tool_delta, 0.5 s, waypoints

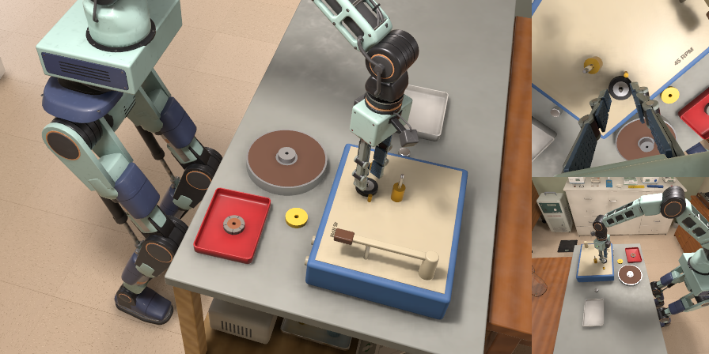R 211 916 824, 0 100 -1, -74 0 -68, 36. Base. Camera 1822, 1 75 66, 100 -1 0

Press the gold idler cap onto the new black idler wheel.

R472448490500500500496 B500500500
